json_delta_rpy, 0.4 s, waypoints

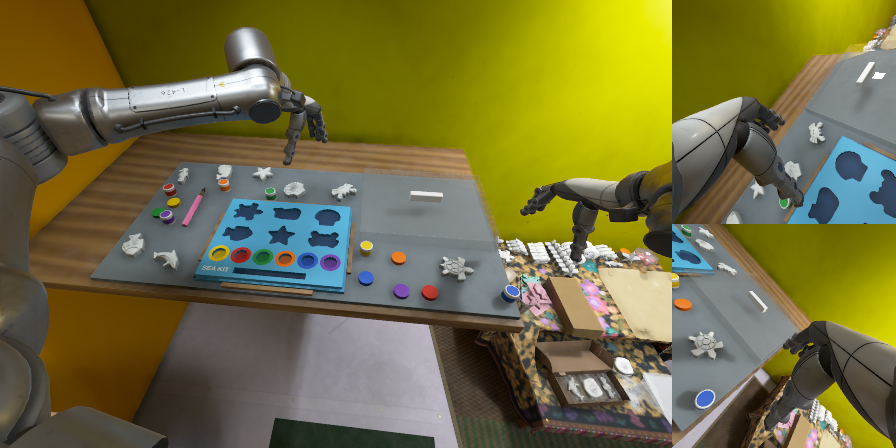R 618 -269 138, 2 1 -100, 88 48 3, 104, tips 9 -10 133, 25 112 135, 6 113 135, -11 113 131. L 691 247 191, -3 -1 -100, -96 28 2, 104, tips 9 10 133, 25 -112 135, 6 -113 135, -11 -113 131. Base. Head 15 46. Camera 115 21 570, 68 18 -71, 26 -96 0

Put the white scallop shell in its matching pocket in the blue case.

{"right": {"position": {"x": -0.2, "y": 0.2, "z": 1.0}, "thumb": {"thumb_x": 0.0, "thumb_y": 0.1, "thumb_z": 0.0}, "index": {"index_x": 0.0, "index_y": -0.1, "index_z": 0.0}, "middle": {"middle_x": 0.0, "middle_y": -0.1, "middle_z": 0.0}, "ring": {"ring_x": 0.0, "ring_y": -0.1, "ring_z": 0.0}}, "left": {"position": {"x": 15.0, "y": 54.8, "z": -50.9}, "rotation": {"roll": -0.2, "pitch": -2.9, "yaw": -3.8}, "thumb": {"thumb_x": 0.0, "thumb_y": -0.1, "thumb_z": 0.0}, "middle": {"middle_x": 0.0, "middle_y": 0.1, "middle_z": 0.0}}, "base": {"forward": 0.0, "left": 0.1, "turn_left": 0.0}}
